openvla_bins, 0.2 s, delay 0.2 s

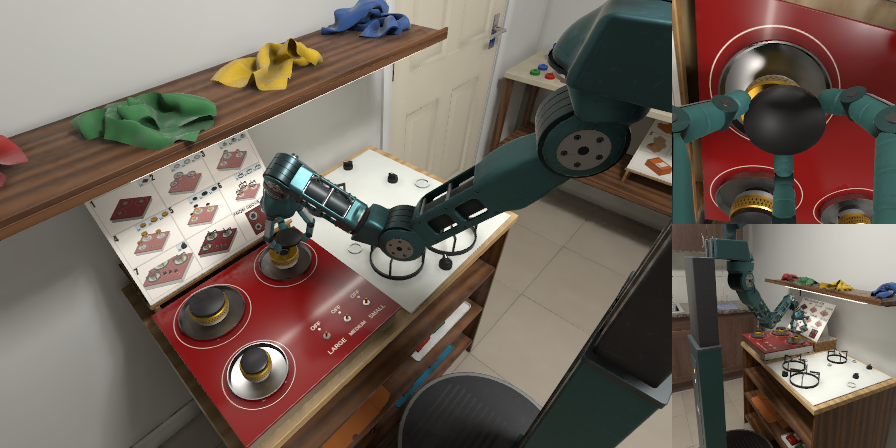R -119 31 989, 6 74 67, 43 58 -69, 60, tips 0 -38 152, 34 20 152, -33 19 153. Base. Camera 834, -6 -74 -67

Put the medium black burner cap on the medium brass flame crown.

127 131 130 127 128 127 79 128 128 128 128 128 128 128 128 128 128 128 128
